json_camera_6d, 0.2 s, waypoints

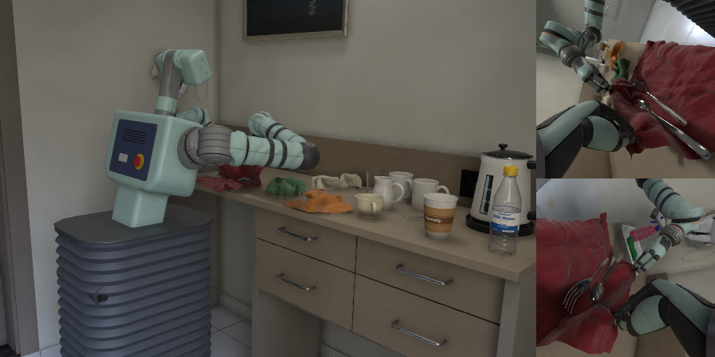R -46 -69 1975, 29 82 50, -63 -23 74, 0, tips 14 35 104, 18 42 105, 4 36 104. L -171 -88 2096, 29 83 47, -75 -11 65, 0, tips 14 -42 103, 18 -54 104, 3 -48 105. Base. Camera 1259, 2 -98 -20
{"right": {"position": [-0.046, -0.069, 1.975], "rotation": [-0.721, 0.528, -0.449, -0.631, -0.230, 0.741], "gripper": 0.000, "thumb": [0.014, 0.035, 0.104], "index": [0.018, 0.042, 0.105], "middle": [0.004, 0.036, 0.104]}, "left": {"position": [-0.171, -0.088, 2.096], "rotation": [-0.593, 0.544, -0.593, -0.750, -0.106, 0.653], "gripper": 0.000, "thumb": [0.014, -0.042, 0.103], "index": [0.018, -0.054, 0.104], "middle": [0.003, -0.048, 0.105]}, "base": [0.000, 0.000, 0.000]}

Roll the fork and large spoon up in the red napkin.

{"right": {"position": [-0.064, -0.057, 1.961], "rotation": [-0.707, 0.563, -0.428, -0.633, -0.233, 0.739], "gripper": 0.000, "thumb": [0.016, 0.059, 0.091], "index": [0.016, 0.023, 0.096], "middle": [0.004, 0.029, 0.100]}, "left": {"position": [-0.191, -0.076, 2.087], "rotation": [-0.569, 0.610, -0.551, -0.748, -0.105, 0.655], "gripper": 0.001, "thumb": [0.014, -0.050, 0.099], "index": [0.018, -0.051, 0.103], "middle": [0.003, -0.043, 0.103]}, "base": [0.000, 0.000, 0.000]}
